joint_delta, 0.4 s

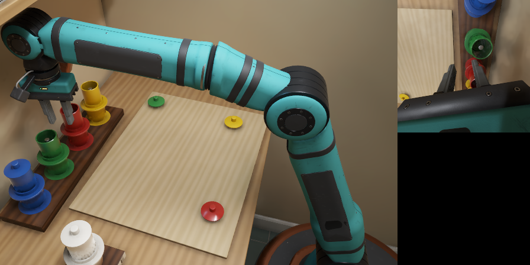R joints -23 18 66 0 95 83, 771 306 199, -1 0 -100, 87 50 -1, 35. Camera 125 653 768, 41 -60 -69, -83 -56 0

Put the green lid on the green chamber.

R581458588497454419500
